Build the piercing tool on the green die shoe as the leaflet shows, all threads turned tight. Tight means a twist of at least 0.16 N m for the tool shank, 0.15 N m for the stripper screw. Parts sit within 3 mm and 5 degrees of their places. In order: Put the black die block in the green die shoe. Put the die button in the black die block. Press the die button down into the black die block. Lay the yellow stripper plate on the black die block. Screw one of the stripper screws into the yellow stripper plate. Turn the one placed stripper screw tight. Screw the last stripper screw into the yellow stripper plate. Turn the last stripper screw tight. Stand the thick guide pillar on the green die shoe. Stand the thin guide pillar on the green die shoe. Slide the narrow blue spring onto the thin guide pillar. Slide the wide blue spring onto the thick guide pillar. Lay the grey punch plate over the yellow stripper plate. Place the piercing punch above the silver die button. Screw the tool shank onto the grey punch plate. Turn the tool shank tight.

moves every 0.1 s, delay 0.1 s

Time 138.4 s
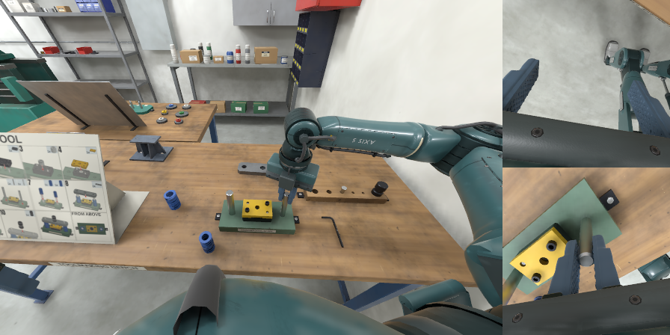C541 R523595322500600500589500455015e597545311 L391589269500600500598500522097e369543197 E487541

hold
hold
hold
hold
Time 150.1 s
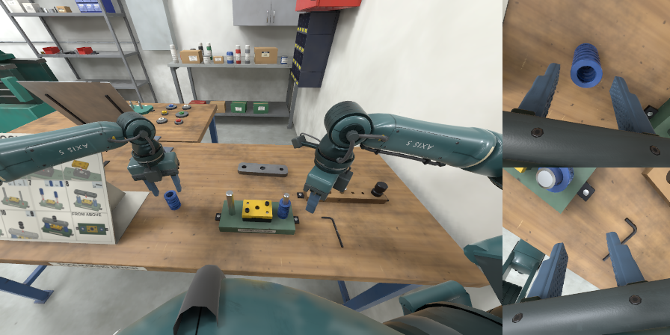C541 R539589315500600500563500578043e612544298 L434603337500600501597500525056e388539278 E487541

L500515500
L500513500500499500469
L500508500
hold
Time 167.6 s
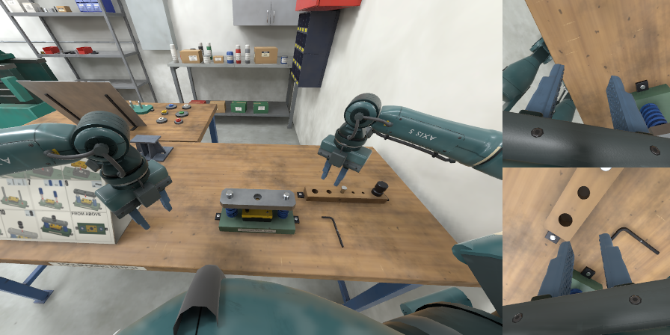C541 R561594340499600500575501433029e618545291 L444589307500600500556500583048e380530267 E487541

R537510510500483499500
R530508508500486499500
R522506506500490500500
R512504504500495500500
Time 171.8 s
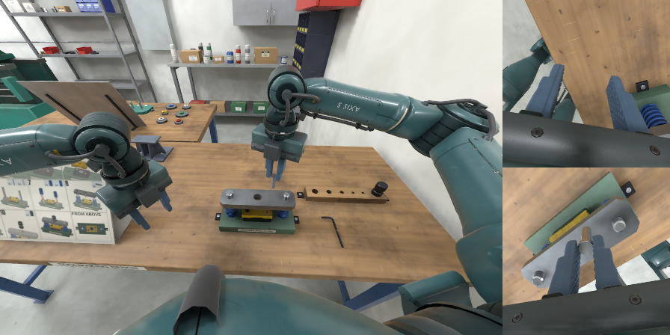C541 R512578327500600501589500454016e587538317 L444589307500600500556500583048e380530268 E487541

R479506490
R491505496
hold
hold
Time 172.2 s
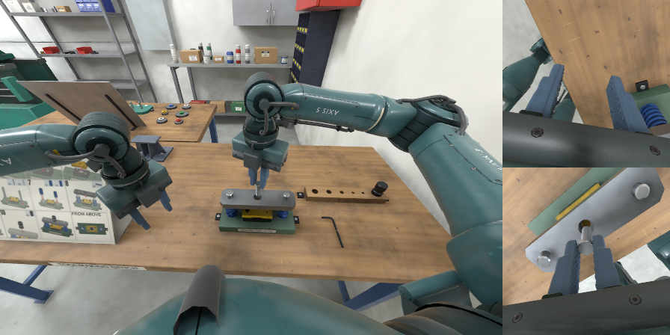C541 R504580323500600500589501454016e578537320 L444589307500600500556500583048e380530268 E487541

R500500500
R500502500
R500504500
R500505500499499499500
R500505500
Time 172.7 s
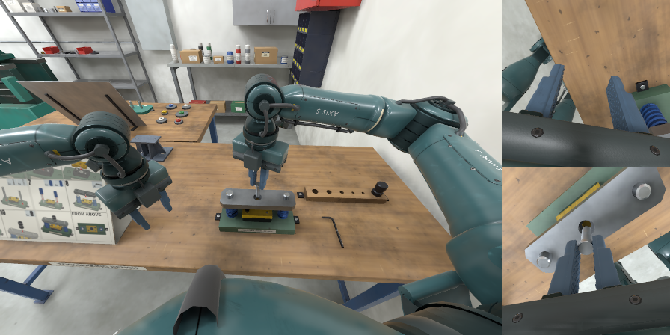C541 R504581323499600500589501454016e579538320 L444589307500600500556500583048e380530268 E487541

R499505500500500500500
R500505500
R500505500
R500505501
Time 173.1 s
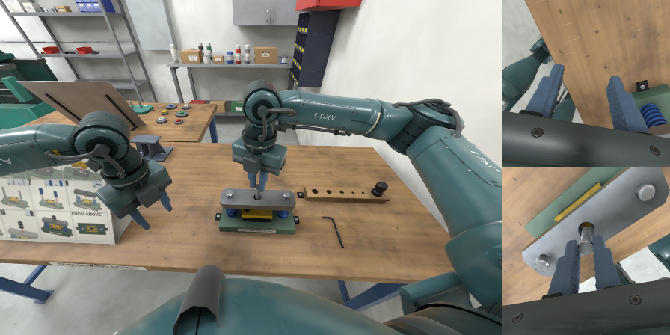C541 R504583323500600500589500455016e578539320 L444589307500600500556500583048e380530268 E487541

R500505500
R500505500
R500506500
R500506500
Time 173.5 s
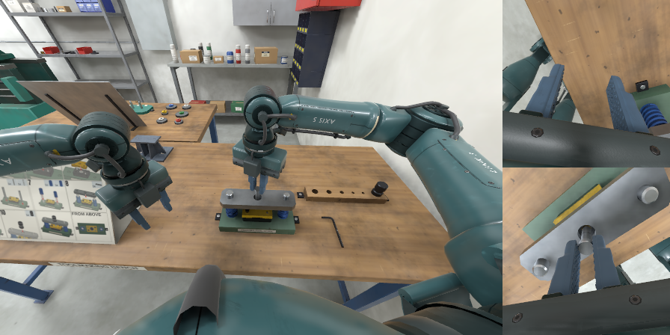C541 R504585323500600500589500455016e578540320 L444589307500600500556500583048e380530268 E487541

R500505500
R500504500
R501505500
R501505500
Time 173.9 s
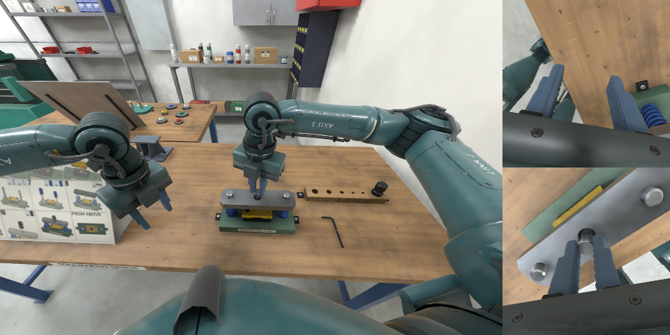C541 R504588323500600500589500455016e579541320 L444589307500600500556500583048e380530268 E487541

R500505500
R500505500
R500505500
R500505500
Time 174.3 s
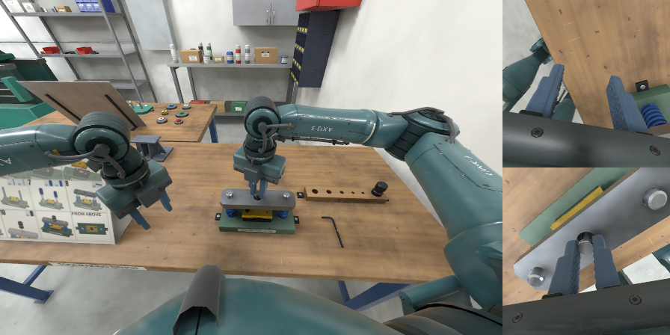C541 R504590323500600500589500455016e579543320 L444589307500600500556500583048e380530268 E487541

R500505500
R500505500500500500513
hold
hold
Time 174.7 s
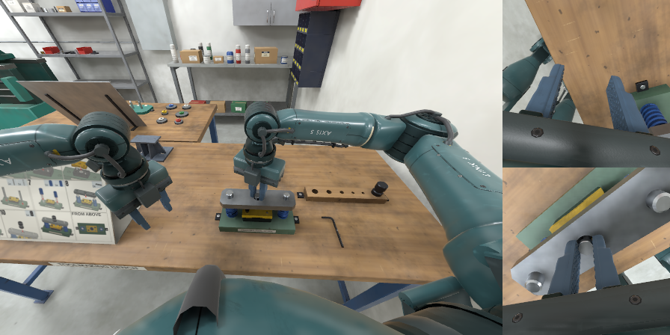C541 R504592323500600500589500455016e579544320 L444589307500600500556500583048e380530268 E487541

hold
hold
hold
R501490500
R504480500
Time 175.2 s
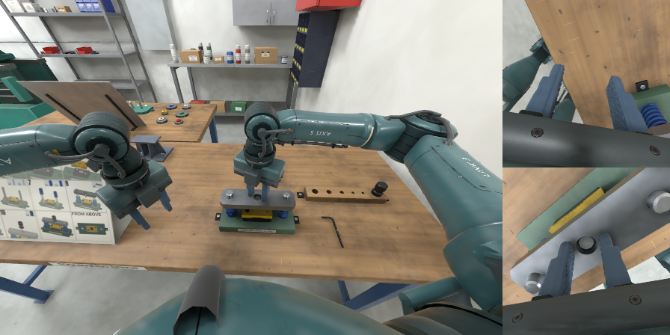C541 R504592323500600500589500455029e579544320 L444589307500600500556500583048e380530268 E487541

R514480502500499500500
R527486505500498500517
R540493508500497500500
R548498510500497500500
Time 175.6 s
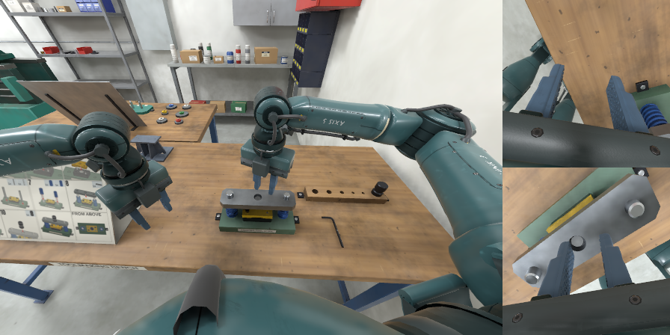C541 R510585324500600500590500456034e585541318 L444589307500600500556500583048e380530268 E487541

R551501510500497500500
R552503510500497499500
R552505510500496499500e539499469
R551506510500496500500
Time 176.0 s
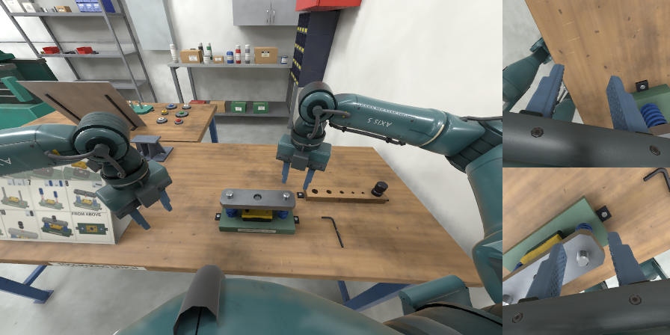C541 R532585329500600500592500460046e603542307 L444589307500600500556500583048e380530268 E487541

R551507510500497500500
R551508510500497499500
R551508510500497499500
R551508510500497500500
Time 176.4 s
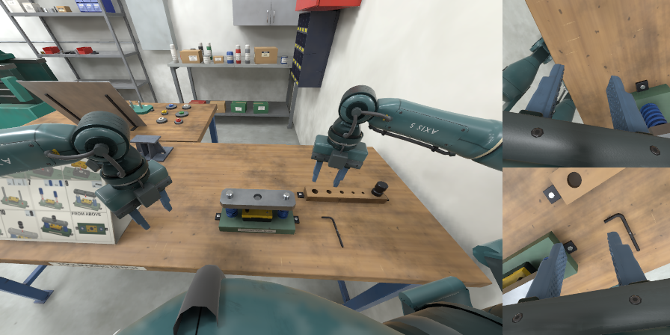C541 R554588333500600500594500466046e617542292 L444589307500600500556500583048e380530268 E487541

R551508510500496500500
R551508510500496500500
R551507510500497500500
R551507510500497499500
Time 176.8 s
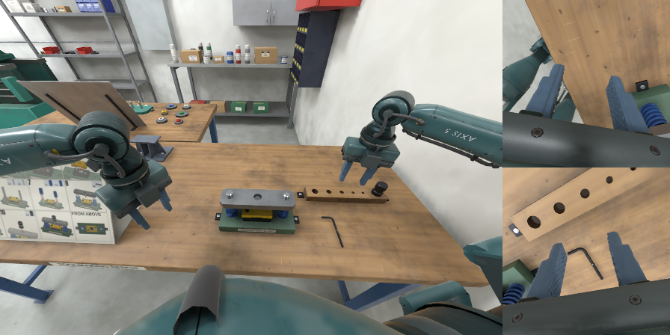C541 R576591337499600500596500471046e625542279 L444589307500600500556500583048e380530268 E487541

R551508510500496499500
R550508509501496500500
R541506508501497500500
R530504506
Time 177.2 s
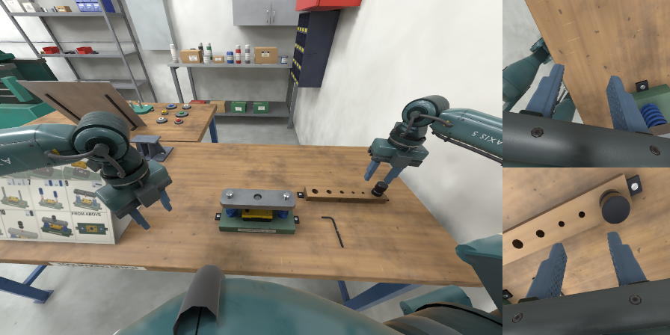C541 R599595342499600500597501476046e628541272 L444589307500600500556500583048e380530267 E487541

R516503503500499499500
R505501501
hold
hold
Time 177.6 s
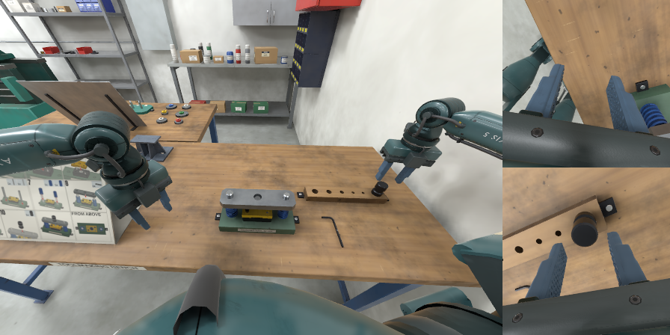C541 R607596343500600500597500477046e628541271 L444589307500600500556500583048e380530268 E487541

hold
hold
R499500500
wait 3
R500509501
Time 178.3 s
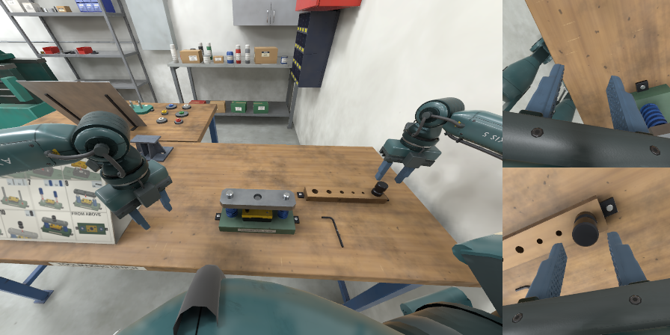C541 R607596343500600500597500477046e628541271 L444589307500600500556500583048e380530268 E487541

R499518502
R500520502
R501517500
R500514500
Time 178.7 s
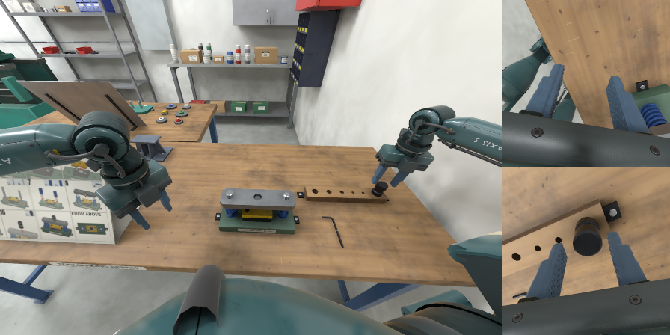C541 R607602344500600500597500478046e628542272 L444589307500600500556500583048e380530267 E487541

R500511500500500500476
R500507500
hold
hold
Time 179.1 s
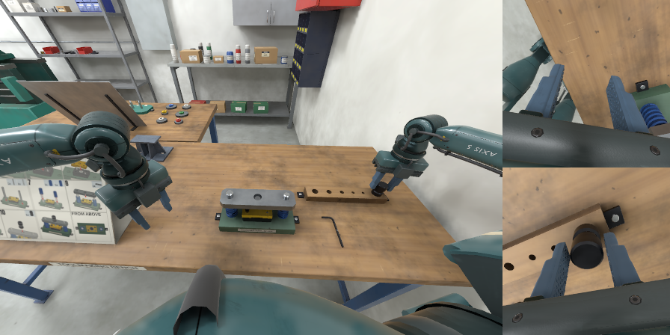C541 R607607344500600500597500477034e628542272 L444589307500600500556500583048e380530267 E487541

hold
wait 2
R500493500
R499485500
R493476499500498500500
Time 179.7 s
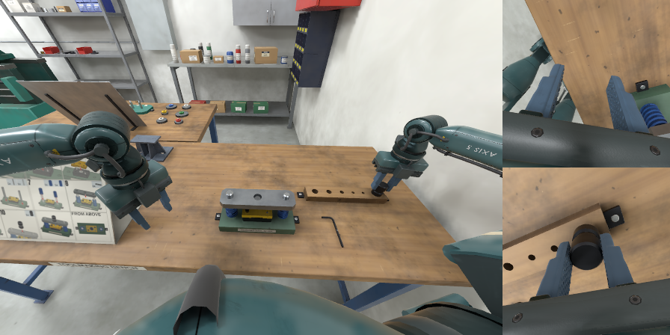C541 R607606344500600500597500478031e628542272 L444589307500600500556500583048e380530267 E487541

R485471497500494500500
R473475494500489500500
R462483493500484500500
R456487492500482500500
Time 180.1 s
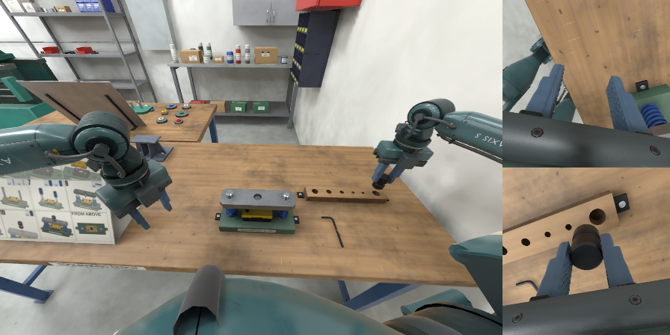C541 R600596342500600500599500486031e627542272 L444589307500600500556500583048e380530268 E487541

R455487491500482501500e495498514
R456487491500482501500e493497516 Le501498500
R456487491500481500500
R456487492500481500500
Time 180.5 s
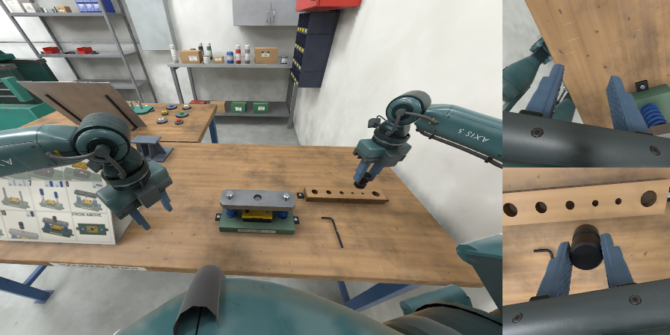C541 R581591339500600500599500514031e625541278 L444589307500600500556500583048e380530268 E487541

R455487492500482500500
R455487491500482500500
R456487491500482500500
R456487491499482500500
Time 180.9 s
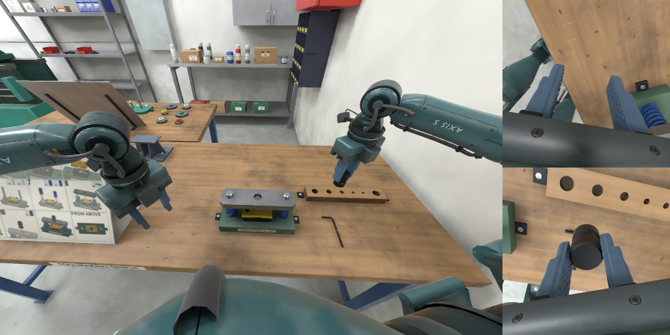C541 R561585335500600500591500541031e620541288 L444589307500600500556500583048e380530267 E487541

R455487491500482501500e476494528
R456488492500482501500e474494528
R456489491500481500500e470494529
R456490491500482500500e468495528
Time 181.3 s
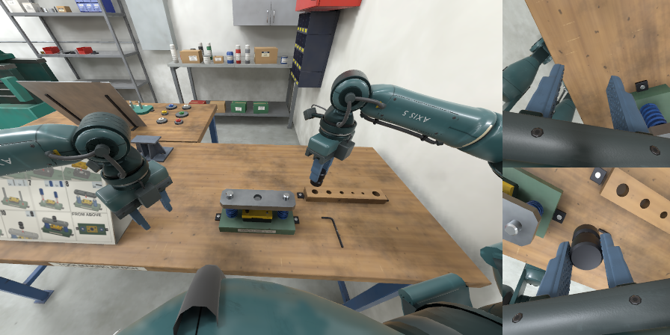C541 R542580331500600500577500564031e610540301 L444589307500600500556500583048e380530268 E487541

R455492491500482501500e466495526
R456496491500482501500e464496524
R456499492500482500500e464497522
R456504492500482500500
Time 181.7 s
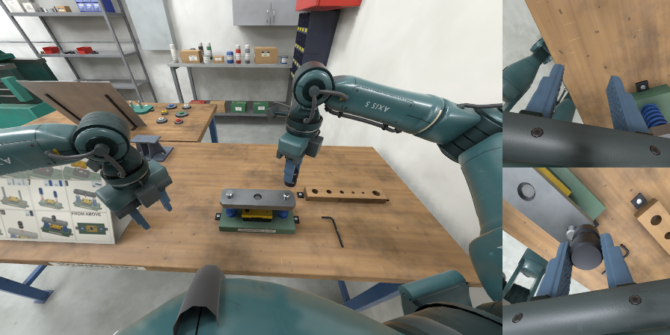C541 R523577327500600500556500583031e595538313 L444589307500600500556500583048e380530267 E487541

R459509492500483500500
R469512494500487500500
R482512496500492501500
R492507498
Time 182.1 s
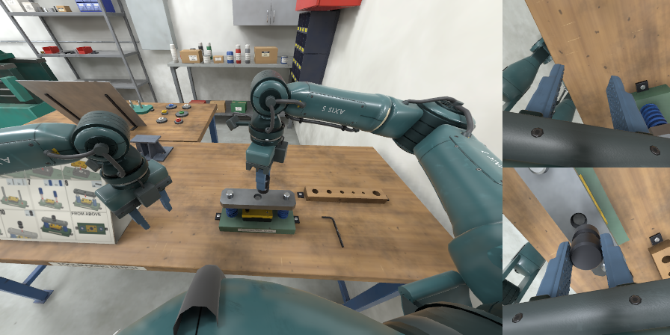C541 R506580324501600500534500594031e580538320 L444589307500600500556500583048e380530267 E487541

R498502499500499500500
hold
hold
hold
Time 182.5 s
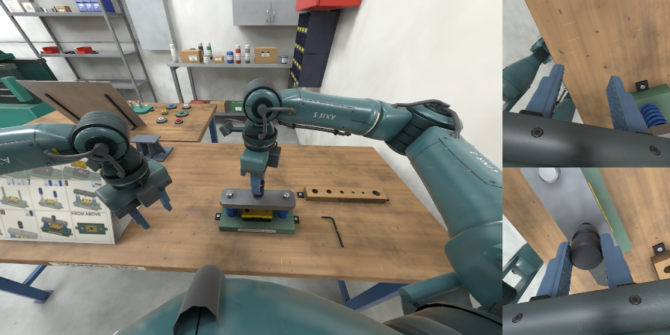C541 R504582323500600500531500595031e578539321 L444589307500600500556500583048e380530267 E487541

hold
hold
R501499500
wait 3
R499500500500497500500
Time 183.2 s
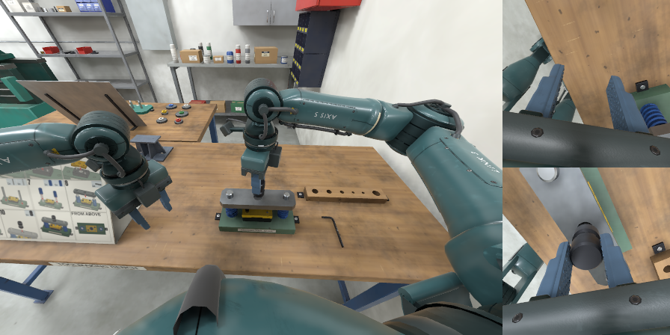C541 R504582323500600500531500595031e578539320 L444589307500600500556500583048e380530267 E487541

R499502500500492500500
R499503500500490500500
R499504500500492500500
R500504500500496500500
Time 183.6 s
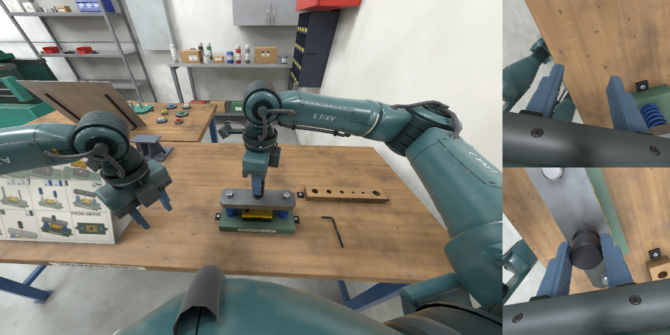C541 R504583324500600500522500598031e578540321 L444589307500600500556500583048e380530267 E487541

R500503500
R500502500
hold
hold
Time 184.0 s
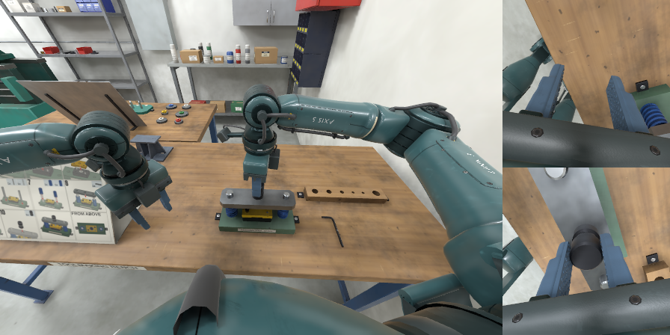C541 R504585324500600500519500598031e578541321 L444589307500600500556500583048e380530268 E487541

R500501500500523500500
R500501500500546500500
R500501500500555500500
R500500500500556500500
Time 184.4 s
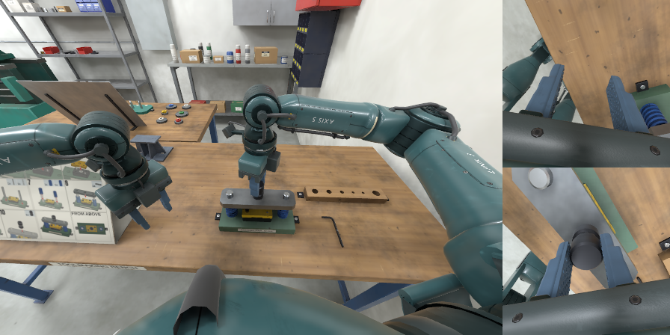C541 R504585324500600500550500587031e578541321 L444589307500600500556500583048e380530267 E487541

R500500500500556500500e500497500
R500500499500556500500
R499500499500556500500
R499500499500556500500
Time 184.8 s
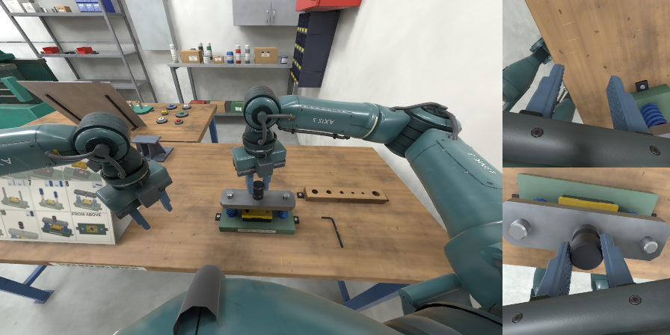C541 R504585324500600500598500521031e578541320 L444589307500600500556500583048e380530267 E487541

R499500499500556500500e500498500
R499500499500556500500
R499500499500555500500
R499500500500555500500e499497500
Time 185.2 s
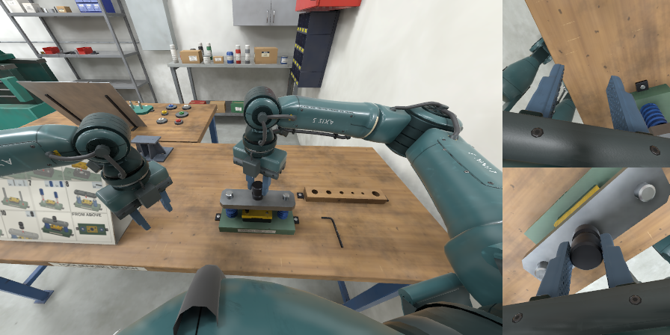C541 R504586324500600500581500441031e578540320 L444589307500600500556500583048e380530267 E487541

R499500500500555500500
R499500500500556500500
R498500500500556500500
R498500500500556500500e499495500
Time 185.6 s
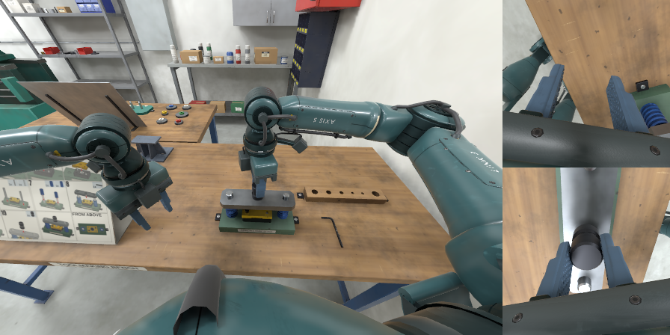C541 R504586324500600500512500401031e579540320 L444589307500600500556500583048e380530268 E487541

R498500500500556500500
R499500500500556500500
R499500500500556500500
R499500501500556500500
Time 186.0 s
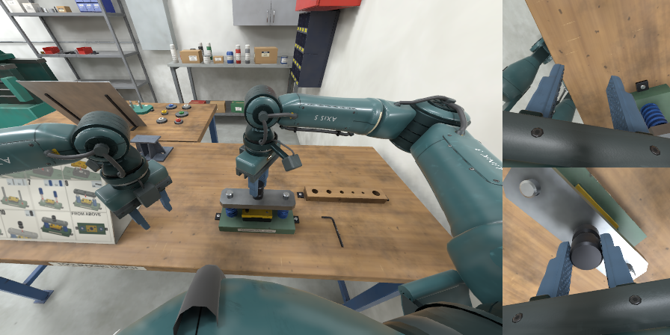C541 R504585323500600500434500425031e579537320 L444589307500600500556500583048e380530268 E487541

R499500501500555500500
R499500501500556500500
R499500501500556500500
R499500501500556500500e499495500
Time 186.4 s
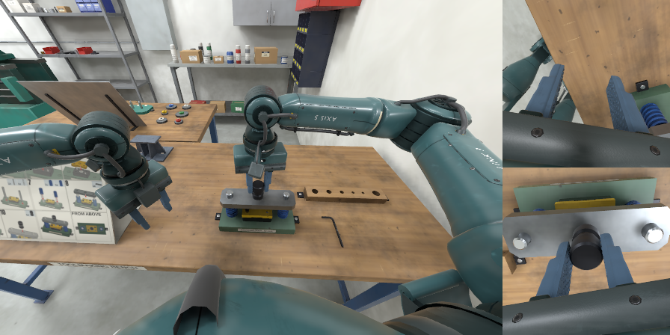C541 R504585323500600500400500499031e579537320 L444589307500600500556500583048e380530268 E487541

R499500501500556500500
R499500501500556500500
R499500501499556500500
R500500501499552500505
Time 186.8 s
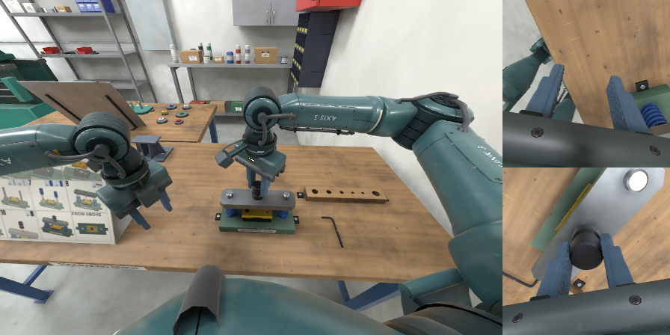C541 R504585323500600500432500574031e579536320 L444589307500600500556500583048e380530268 E487541

R500500500500533500500
R500501500500509500510
R500501500500479500507
R500501500499456500500
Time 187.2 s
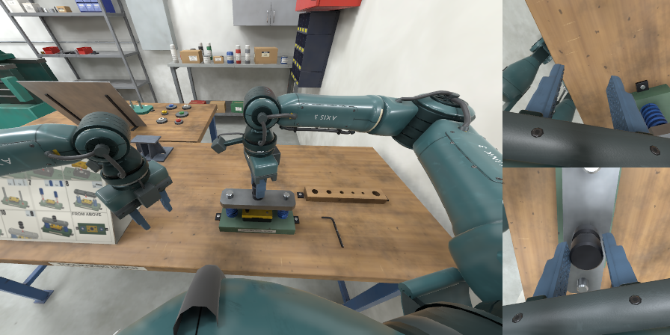C541 R504586324500600500475500597040e579535320 L444589307500600500556500583048e380530268 E487541

R500500500499446500500e500500500
R500500500500444500500
R500500500500444500500
R500500500500444500500
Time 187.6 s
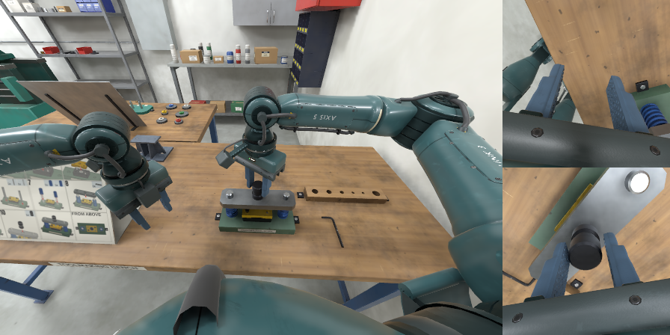C541 R504586324500600500416500555038e579536320 L444589307500600500556500583048e380530267 E487541

R500500500500444500500
R500500500500444500500
R500500500500445500500
R500500500500445501500e500501500
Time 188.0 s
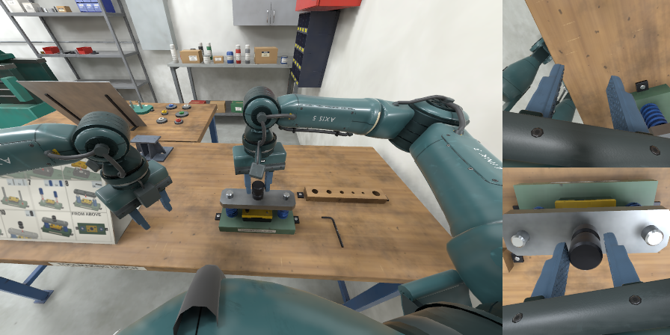C541 R504586324501600500403501474038e578538320 L444589307500600500556500583048e380530267 E487541

R500500500500444501500 Le500501500
R500500500500444500500e500501500
R500500500500444500500
R499499500500444500500
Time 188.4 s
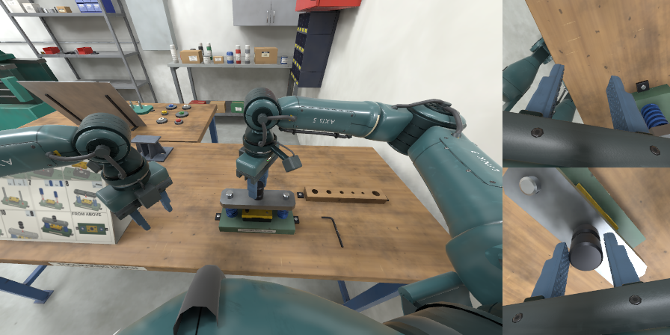C541 R504586323500600500454500411038e579539320 L444589307500600500556500583048e380530268 E487541

R500501500500444500500
R500500500500444500500
R501500500500445500500e500500500
R500500500500445500500
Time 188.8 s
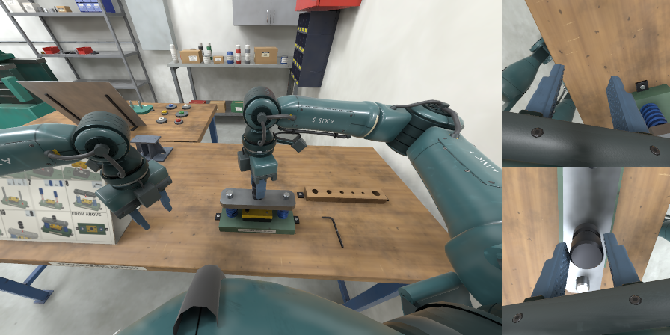C541 R504586324500600500535500406038e578540320 L444589307500600500556500583048e380530267 E487541

R500500500500444500500
R500500500500444500500
R500500500500444500500
R500500500500444500500
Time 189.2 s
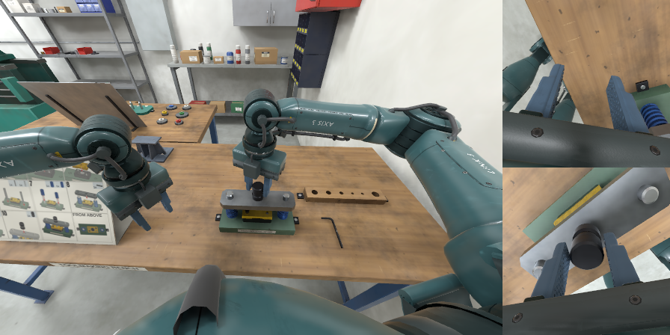C541 R504587323500600500593500463038e578541320 L444590307500600500556500583048e380531268 E487541

R500500500500444500500
R500500500500444500500
R500500500500445500500
R500500500500445500500e499498501
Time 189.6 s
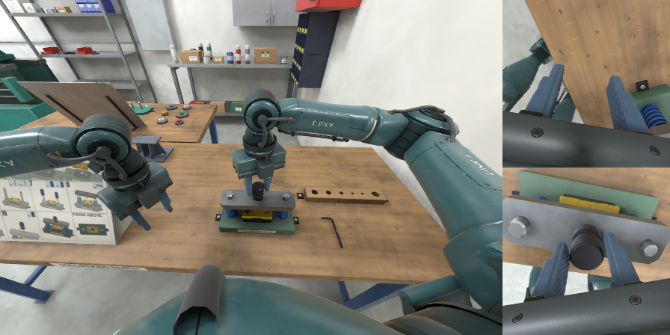C541 R504587324500600500589500545038e578542320 L444590307500600500556500583048e380530268 E487541

R500500500500444500500
R500500500500448500482
R500500500500467500500
R500500500500487500500
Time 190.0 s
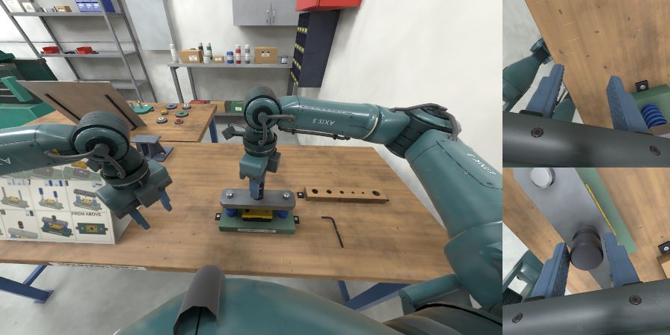C541 R504586323500600500529500596038e578541320 L444589307500600500556500583048e380530267 E487541

hold
hold
hold
hold
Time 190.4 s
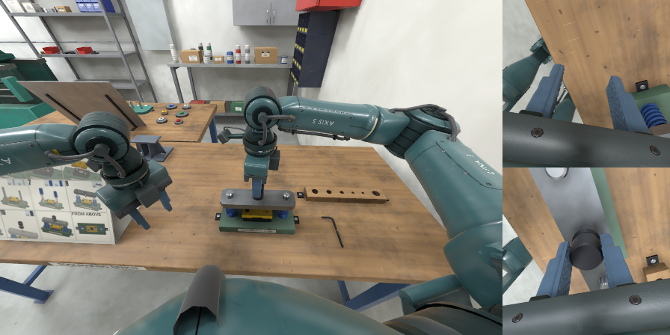C541 R504586323500600500518500598031e578541321 L444589307500600500556500583048e380530268 E487541

hold
R500500500500523500500
R500500500500547500500
R500500500500556500500
R500500500500555500500
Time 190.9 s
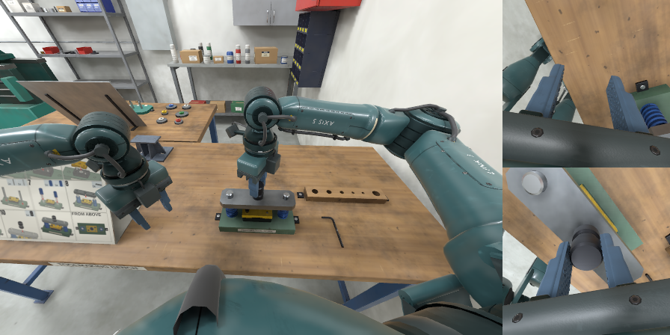C541 R504586324500600500558500581031e578541320 L444589307500600500556500583048e380530267 E487541

R500500500500555500500e500497501
R500500500500556500500
R500500499500556500500
R499500499500556500500
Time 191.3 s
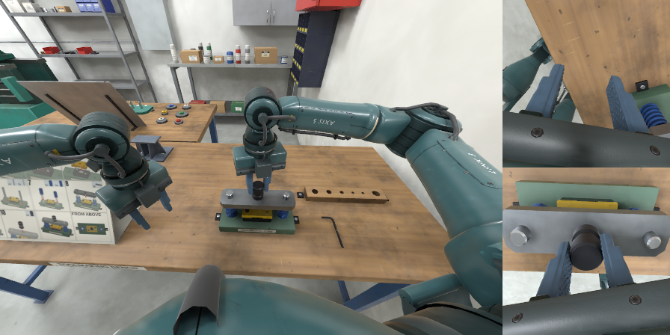C541 R504586324500600500599500511031e579541320 L444589307500600500556500583048e380530267 E487541

R499500499499556500500e499497500
R499500499499556500500
R499500499500556500500
R499500500500556500500
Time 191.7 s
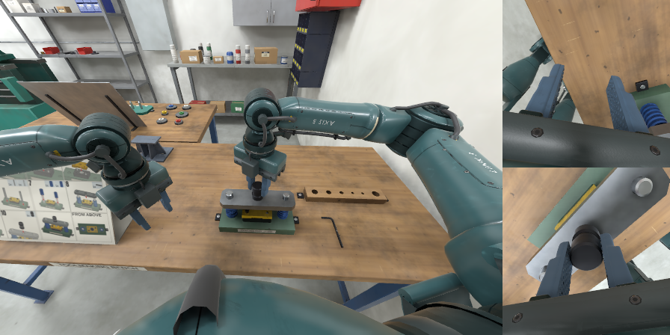C541 R504586324500600500575500433031e579540320 L444589307500600500556500583048e380530268 E487541

R499500500500555500500
R499500500500556500500e500496500
R499500500500556500500
R498500500500556500500
